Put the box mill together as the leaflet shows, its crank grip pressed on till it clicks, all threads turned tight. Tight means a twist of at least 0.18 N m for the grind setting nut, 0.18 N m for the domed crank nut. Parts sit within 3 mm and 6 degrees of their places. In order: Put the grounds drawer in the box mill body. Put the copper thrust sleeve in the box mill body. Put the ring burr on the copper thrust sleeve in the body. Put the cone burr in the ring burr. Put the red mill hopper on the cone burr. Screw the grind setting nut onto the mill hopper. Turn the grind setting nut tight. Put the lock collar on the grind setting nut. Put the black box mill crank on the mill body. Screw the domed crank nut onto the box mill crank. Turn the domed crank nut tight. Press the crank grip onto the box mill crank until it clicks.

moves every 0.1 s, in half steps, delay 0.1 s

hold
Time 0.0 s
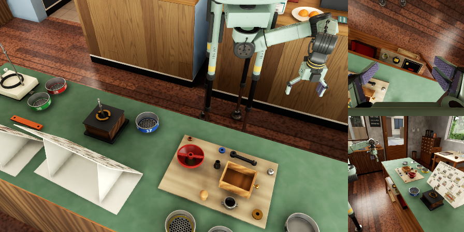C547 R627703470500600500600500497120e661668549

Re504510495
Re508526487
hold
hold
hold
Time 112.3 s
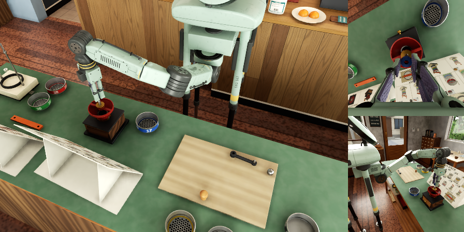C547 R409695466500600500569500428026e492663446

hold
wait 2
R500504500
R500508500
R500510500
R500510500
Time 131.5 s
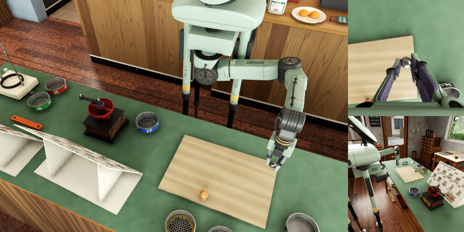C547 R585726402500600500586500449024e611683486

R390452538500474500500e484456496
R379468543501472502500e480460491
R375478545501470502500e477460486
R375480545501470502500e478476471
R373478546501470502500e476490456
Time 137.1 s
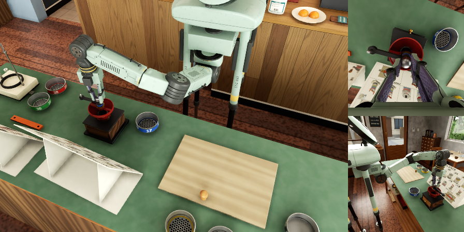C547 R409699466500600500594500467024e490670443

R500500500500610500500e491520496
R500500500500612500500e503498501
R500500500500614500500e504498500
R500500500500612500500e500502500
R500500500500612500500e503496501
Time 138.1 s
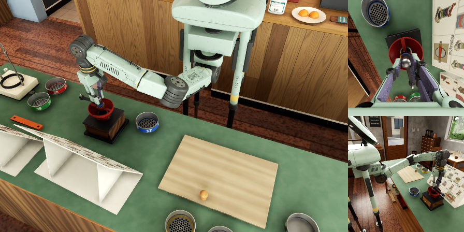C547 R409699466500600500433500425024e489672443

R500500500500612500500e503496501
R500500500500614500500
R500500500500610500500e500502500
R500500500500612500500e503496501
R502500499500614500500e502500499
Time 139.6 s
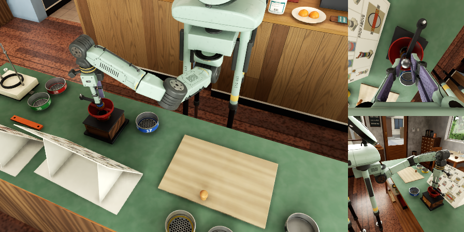C547 R409699466500600500501500600024e488675442

hold
R500500500
hold
R500500500500492500500
R500500500500454500500e505488501
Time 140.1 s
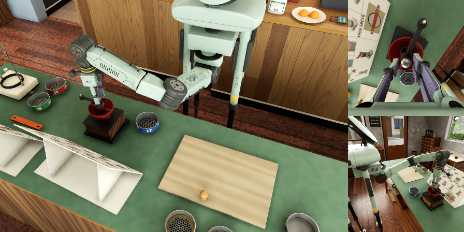C547 R409699466500600500500500600034e488675442

R500500500500412500500
R500500500500390500500e512476504
R500500500500390500500
R500500500500390500500e513474506
R500500500500390500500
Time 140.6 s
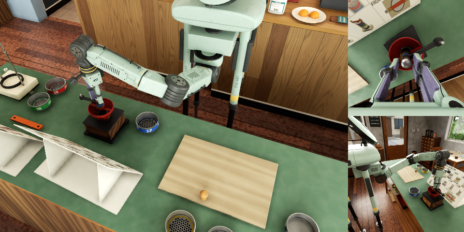C547 R409699466500600500432500574034e490671443

R500500500500386500500e514472508
R500500500500386500500
R500498500500390500500e513472511
R500500500501388502500e507490503
R500498500501390502500
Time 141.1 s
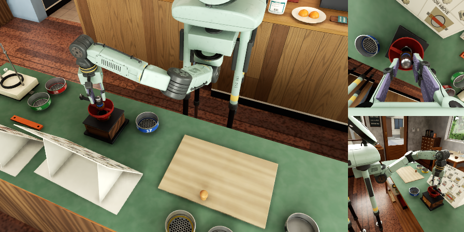C547 R409699466500600500405500469034e493663445

R500500500500388500500e500500500
R500500500500388500500
R499500503500388500500e497504499
R500500500500390500500
R500500500502390499500e500498500
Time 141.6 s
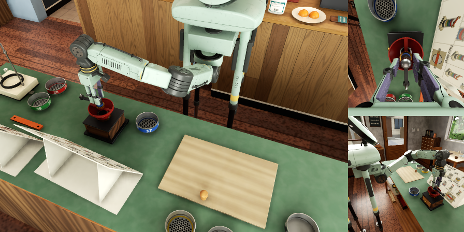C547 R409699466500600500478500402034e493663446

R500500500500388500500e501504497
R500500500500388500500
R500502500500390500500e500502500
R500500500500390500500
R500500500500388500500e498508497
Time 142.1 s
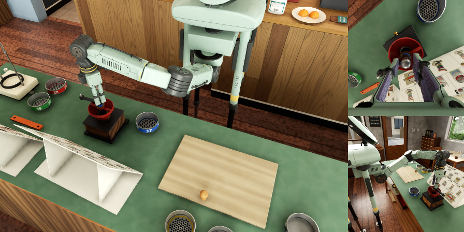C547 R409699466500600500573500432034e493662446

R500498500500388500500
R500500500501386502500e500500500
R500500500500390500500e502500499
R500500500500408500500
R500500500500430500484
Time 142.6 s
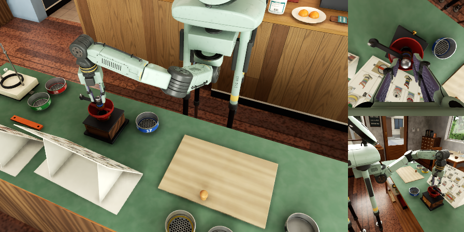C547 R409699466500600500598500518034e493663445

R500500500500460500500
hold
R500500500500498500500
hold
hold
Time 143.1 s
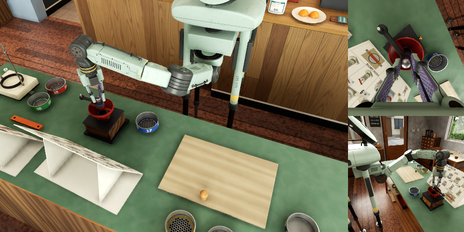C547 R409699466500600500587500550024e494661446

R500500500500508500500
R500500500500548500500
R500500500500590500500e493522492
R502500499500608500500
R502500499500614500500e489526490
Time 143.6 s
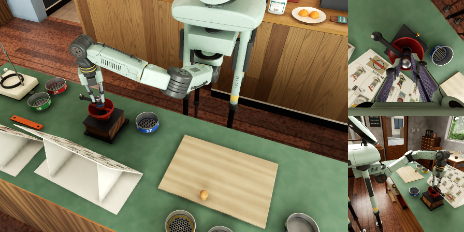C547 R409699466500600500600500509024e492665445

R502500499500616500500
R502500499500616500500e489524493
R502500499500612500500
R500500500500612500500e488522496
R500500500500610500500e500500500
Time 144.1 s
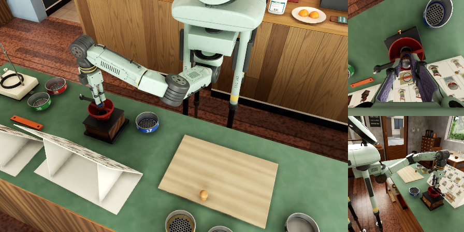C547 R409699466500600500563500423024e490671443

R502500499500614500500e503496501
R502500499500616500500
R502500499500614500500e500498500
R500500500498612501500e501492502
R500500500498612501500e500498500
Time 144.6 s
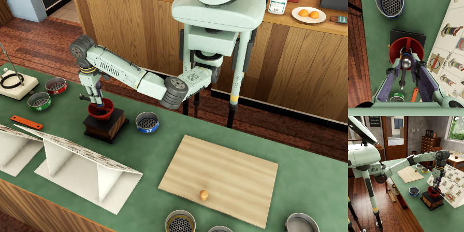C547 R409699466500600501455500411024e489672443

R500500500500612500500e503496501
R500500500500612500500e500500500
R500500500500616500500e500500500
R500500500500616500500e503496501
R500500500500612500500
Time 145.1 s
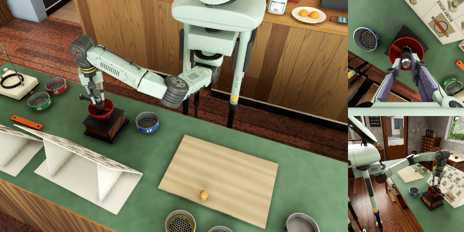C547 R409699466500600500400500496024e489672443

R500500500500612500500e500502500
R500500500500616500500e504494502
R500500500500614500500
R500500500500612500500e502500499
R500500500501610502500e504492500
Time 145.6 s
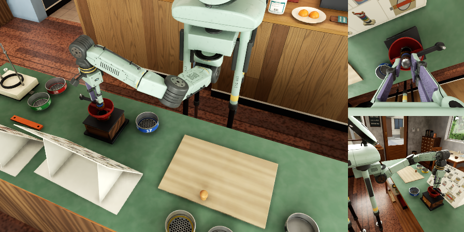C547 R409699465501600500446500584024e489672443

R500500500501596502500
R500500500500574500500e495512499
R501500502500542500500
R501500502500514500500
hold
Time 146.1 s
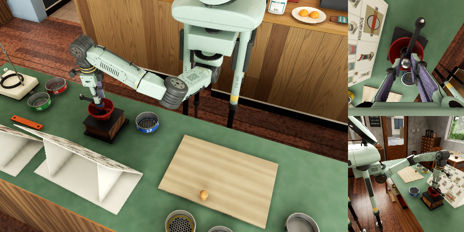C547 R409699465500600500509500600024e489674442

hold
R501500502500500500510
hold
hold
hold
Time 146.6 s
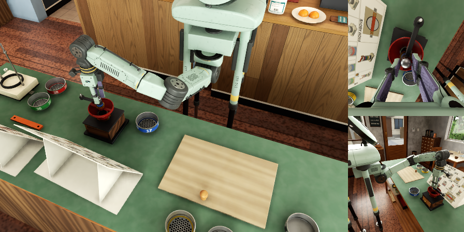C547 R409699466500600500509500600034e489674442

hold
hold
R500500500500474500500
R500500500500430500500e507484503
R500500500500398500500
R500500500500388500500e513474506
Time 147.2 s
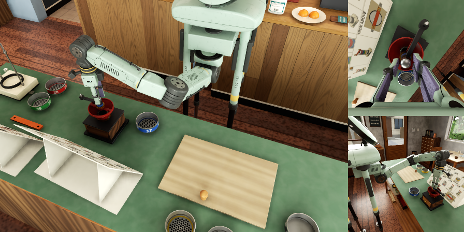C547 R409699466500600500485500599034e489672443

R500500500500388500500
R502498499500386500500e514472508
R500500500501386502500e514470508
R500500500501386502500
R500500500500388500500
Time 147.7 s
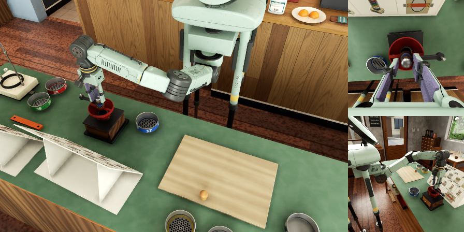C547 R409699466500600500404500527034e493664445

R500500500500386500500e502492503
R500500500502386499500e502502499
R500500500502388499500e499504498
R500500500500388500500
R500500500500388500500e500502500
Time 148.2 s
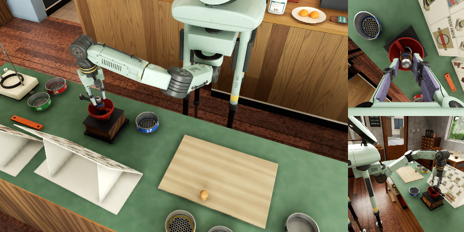C547 R409699466500600500423500437034e493663445

R500500500500386500500
R498500501500384500500e496506498
R500500500500386500500
R500500500500388500500e499504498
R500500500500386500500
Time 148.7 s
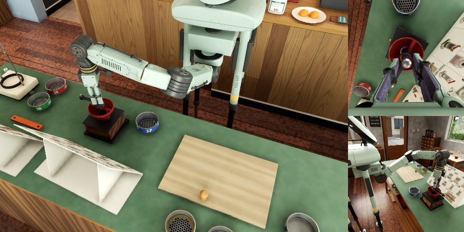C547 R409699466500600500528500404034e493663445

R500500500500388500500e500500500
R500500500500386500500
R500500500500388500500e499504498
R500500500500388500500
R500500500500386500500e500502500
